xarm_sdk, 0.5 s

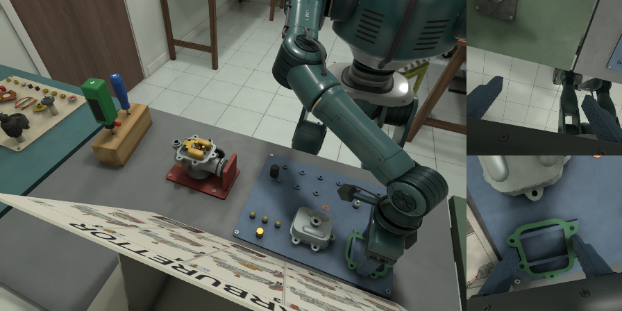R 534 50 19, 0 0 -100, -100 6 0, 73. L 331 366 307, 0 0 -100, 0 -100 0, 110. Base. Camera 861 -113 563, -63 -25 -73, -37 93 0
right.set_servo_cartesian([533.9, 50.2, 18.6, -179.9, -0.1, -93.4])
right.set_gripper_position(565)
left.set_servo_cartesian([331.1, 366.1, 307.4, 180.0, 0.0, 0.1])
left.set_gripper_position(850)
base.move(0.0, 0.0, 0.0)

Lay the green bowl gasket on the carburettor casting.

right.set_servo_cartesian([533.7, 49.3, 34.1, -179.9, -0.1, -93.4])
right.set_gripper_position(541)
